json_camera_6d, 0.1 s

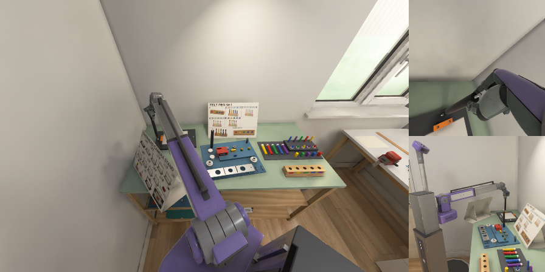R -393 -135 1040, -1 73 69, -75 -46 47, 0, tips 19 34 122, 17 65 123, 7 33 70, -7 28 65, -17 30 60. Base. Head -49 44. Camera 1667, 0 -72 -69
{"arm": {"position": [-0.393, -0.135, 1.040], "rotation": [-0.658, 0.515, -0.550, -0.753, -0.455, 0.475], "gripper": 0.000, "thumb": [0.019, 0.034, 0.122], "index": [0.017, 0.065, 0.123], "middle": [0.007, 0.033, 0.070], "ring": [-0.007, 0.028, 0.065], "little": [-0.017, 0.030, 0.060]}, "base": [0.000, 0.000, 0.000], "head": [-0.847, 0.759]}

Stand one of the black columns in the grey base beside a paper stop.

{"arm": {"position": [-0.392, -0.134, 1.040], "rotation": [-0.659, 0.515, -0.548, -0.752, -0.456, 0.476], "gripper": 0.000, "thumb": [0.021, 0.055, 0.114], "index": [0.019, 0.043, 0.117], "middle": [0.007, 0.032, 0.070], "ring": [-0.008, 0.028, 0.063], "little": [-0.016, 0.031, 0.062]}, "base": [0.000, 0.000, 0.000], "head": [-0.847, 0.759]}
